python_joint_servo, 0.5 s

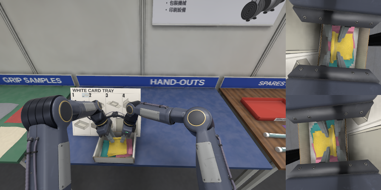R joints -6 73 39 64 -38 64 -42, 519 118 845, -17 34 -92, 98 1 -18, 20. L joints -6 49 -17 81 14 62 -101, 518 175 845, -17 -35 -92, -98 0 18, 20. Torso joints 484. Base. Camera 61 1 1512, 79 0 -61, 0 -100 0
right.servo_j([-0.111, 1.269, 0.686, 1.123, -0.656, 1.116, -0.732])
right.gripper.move(0.020)
left.servo_j([-0.100, 0.853, -0.299, 1.411, 0.242, 1.080, -1.758])
left.gripper.move(0.020)
torso.move(0.484)
base.move(0.000, 0.000, 0.000)

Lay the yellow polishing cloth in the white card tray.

right.servo_j([-0.119, 1.261, 0.688, 1.104, -0.653, 1.133, -0.737])
left.servo_j([-0.104, 0.842, -0.297, 1.400, 0.239, 1.090, -1.753])
